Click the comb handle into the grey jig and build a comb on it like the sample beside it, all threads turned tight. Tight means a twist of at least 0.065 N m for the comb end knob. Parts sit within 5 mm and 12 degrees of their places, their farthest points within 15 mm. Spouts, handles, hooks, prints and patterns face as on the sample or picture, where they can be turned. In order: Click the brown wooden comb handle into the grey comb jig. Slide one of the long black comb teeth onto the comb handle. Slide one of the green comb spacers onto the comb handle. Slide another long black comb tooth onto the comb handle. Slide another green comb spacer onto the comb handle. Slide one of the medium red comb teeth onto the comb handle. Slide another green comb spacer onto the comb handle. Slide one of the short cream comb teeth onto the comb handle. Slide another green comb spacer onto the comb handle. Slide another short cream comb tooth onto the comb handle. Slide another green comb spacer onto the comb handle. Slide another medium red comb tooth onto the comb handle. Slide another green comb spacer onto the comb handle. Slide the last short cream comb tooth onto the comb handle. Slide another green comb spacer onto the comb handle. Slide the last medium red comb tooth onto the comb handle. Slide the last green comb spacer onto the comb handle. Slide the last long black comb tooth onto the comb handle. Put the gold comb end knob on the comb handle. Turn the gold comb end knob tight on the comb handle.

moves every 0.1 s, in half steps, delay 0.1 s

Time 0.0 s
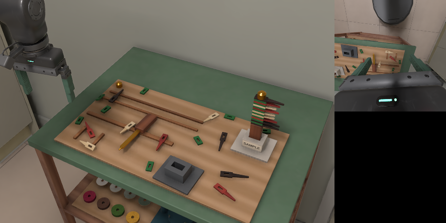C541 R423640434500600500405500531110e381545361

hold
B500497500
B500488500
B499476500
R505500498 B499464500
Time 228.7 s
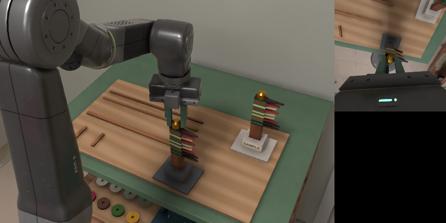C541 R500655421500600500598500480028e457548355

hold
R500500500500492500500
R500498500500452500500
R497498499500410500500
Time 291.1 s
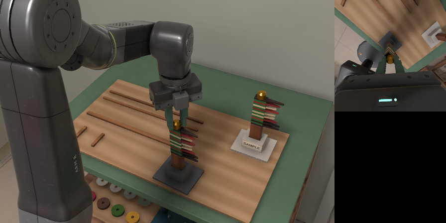C541 R500656421500600500595500532022e457548356

R499498498500514500500
R499498498500518500500
R500498500500520500500
R500498500500520500500
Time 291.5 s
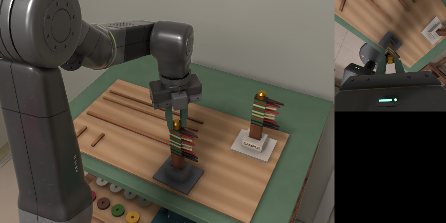C541 R500656421500600500598500521022e457548356

R499498498502520499500
hold
R499500498500506500500
hold
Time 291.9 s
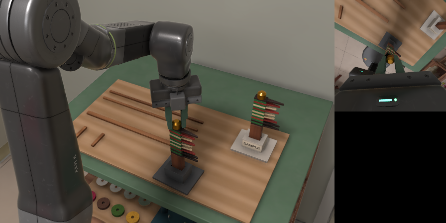C541 R500656421500600500599500512022e457548355

hold
R499500498500504500500
R499500498500508500500
R499500498500510500500
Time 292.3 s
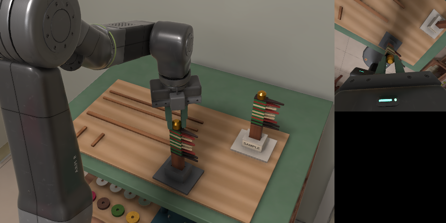C541 R500656421500600500600500509022e457548355

R500500500500510500500
hold
hold
R499498498500502500512
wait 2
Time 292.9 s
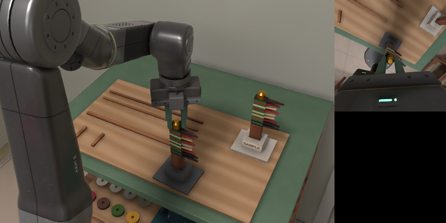C541 R500656421500600500600500505022e457548355

hold
hold
hold
hold
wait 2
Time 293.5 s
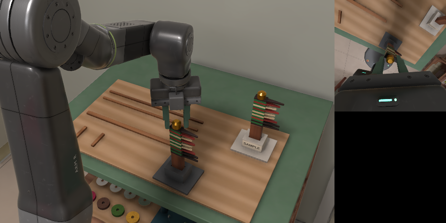C541 R500656421500600500600500504034e457548355

hold
R499468498
R494436492
R478426462
R463436433
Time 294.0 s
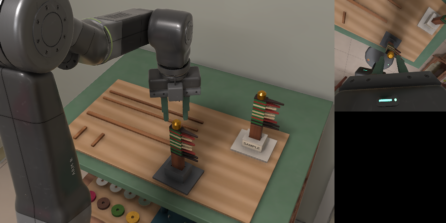C541 R498645418500600500600500504034e454546347

R461454428
R469474441
R484490470
R494498492
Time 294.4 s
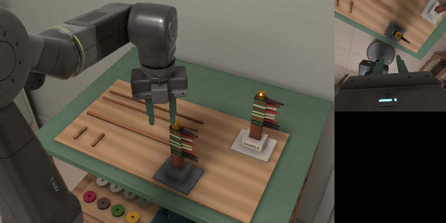C541 R492638406500600500600500504034e448545332

hold
hold
hold
hold
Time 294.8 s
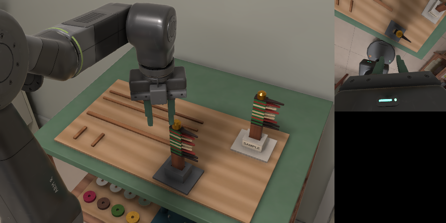C541 R492638406500600500600500504034e448545332

hold
hold
hold
hold
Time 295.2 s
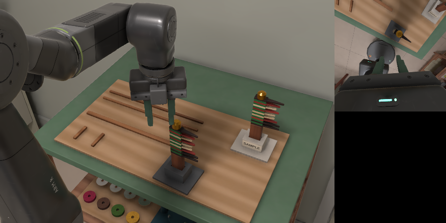C541 R492638406500600500600500504034e448545332

hold
hold
hold
hold
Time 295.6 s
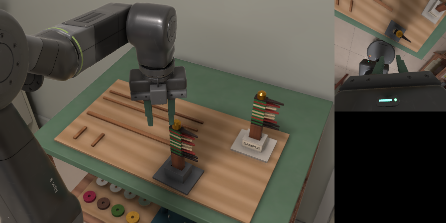C541 R492638406500600500600500504034e448545332

done
